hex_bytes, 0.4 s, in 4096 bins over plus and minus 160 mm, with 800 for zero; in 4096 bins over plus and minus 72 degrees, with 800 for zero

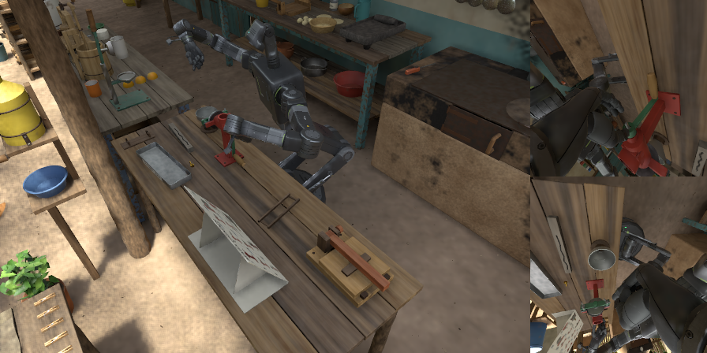R -411 841 1784, 15 34 -93, 36 86 37, 0, tips 21 44 80, 17 48 124, 6 44 75, -10 40 66, -22 39 60. L -170 959 1338, -46 47 75, -82 -55 -15, 32, tips 15 -24 125, 23 -71 126, 6 -71 125, -10 -40 66, -22 -39 60. Base. Camera 1171, -3 67 74, 100 5 0

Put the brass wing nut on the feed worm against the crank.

800800800800800800FFF8008008008008008008008008008008008008008008007D089F7B58C8862ADEA53800800800800800800800800800800800800800800800800800800
